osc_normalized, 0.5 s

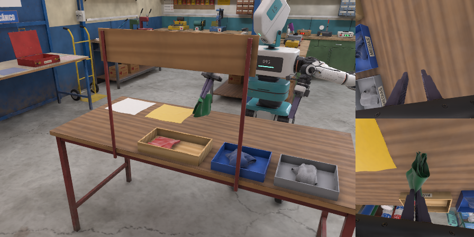R 553 -244 992, 56 -14 -82, 19 98 -4, 4. L 467 257 941, 32 -12 -94, -95 -2 -32, 37. Base. Camera 1982 501 1523, -77 -50 -39, -54 84 0

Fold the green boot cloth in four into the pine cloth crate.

[0.461, -0.068, 0.026, -0.133, -0.031, 0.109, 0.90, 0.000, 0.000, 0.000, 0.000, 0.000, 0.000, 0.42, 0.000, 0.000, 0.000]
